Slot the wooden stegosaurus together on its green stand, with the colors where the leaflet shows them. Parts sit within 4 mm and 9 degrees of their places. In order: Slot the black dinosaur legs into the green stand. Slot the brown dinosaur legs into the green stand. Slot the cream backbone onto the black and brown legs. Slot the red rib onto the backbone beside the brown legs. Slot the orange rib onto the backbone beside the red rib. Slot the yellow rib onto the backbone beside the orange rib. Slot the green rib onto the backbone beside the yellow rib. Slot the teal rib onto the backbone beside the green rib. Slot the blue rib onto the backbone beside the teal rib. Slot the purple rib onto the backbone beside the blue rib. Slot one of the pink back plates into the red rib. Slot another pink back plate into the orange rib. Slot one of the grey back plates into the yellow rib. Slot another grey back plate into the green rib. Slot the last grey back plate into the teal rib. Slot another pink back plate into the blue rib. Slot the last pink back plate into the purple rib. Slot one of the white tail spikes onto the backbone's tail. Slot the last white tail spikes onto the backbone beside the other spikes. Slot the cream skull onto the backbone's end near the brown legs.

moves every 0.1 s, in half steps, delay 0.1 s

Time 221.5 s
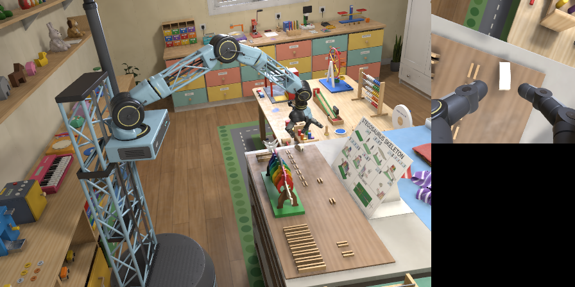C529 R585741685495597525592495538042t500466676i530623659m500531678r470624657e497608645

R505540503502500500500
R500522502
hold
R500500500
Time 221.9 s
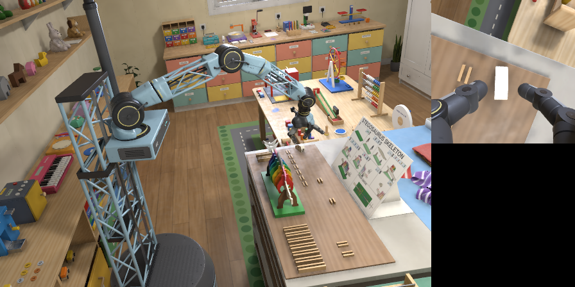C529 R586748686494596526592495538042t500466676i530623659m500531678r470624657e499613645

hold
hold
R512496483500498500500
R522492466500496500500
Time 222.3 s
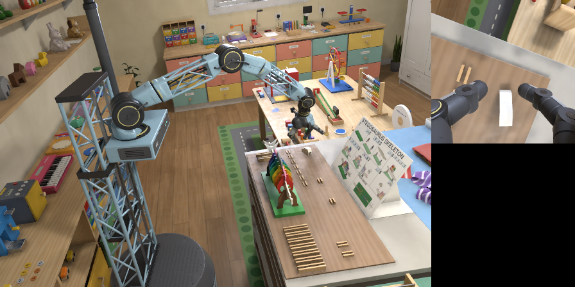C529 R586748686495596526592495538042t500466676i530623659m500531678r470624657e499613644

R531490453500496500500
R531492457500496500500
R520502472
R509512487
